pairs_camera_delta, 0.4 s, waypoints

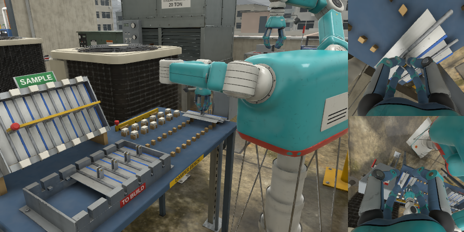R 455 -323 1154, 1 94 34, -82 20 -54, 40, tips 0 -27 123, 26 0 123, 0 26 123, -26 0 123. L 146 -38 1286, 2 94 34, -83 -18 53, 13, tips 0 13 122, 10 0 121, 0 -13 122, -10 0 120. Base. Camera 488, -1 -94 -34

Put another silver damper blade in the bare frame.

R: position x=+0 y=+0 z=+0 grip=+1 thumb thumb_x=+0 thumb_y=+0 thumb_z=+0 index index_x=+0 index_y=+0 index_z=+0 middle middle_x=+0 middle_y=+0 middle_z=+0 ring ring_x=+0 ring_y=+0 ring_z=+0 | L: position x=-36 y=-28 z=-64 grip=-13 thumb thumb_x=+0 thumb_y=-4 thumb_z=-2 index index_x=-4 index_y=+0 index_z=-3 middle middle_x=+0 middle_y=+9 middle_z=-4 ring ring_x=+3 ring_y=+0 ring_z=-2 | base forward=+0 left=+0 turn_left=+0.0
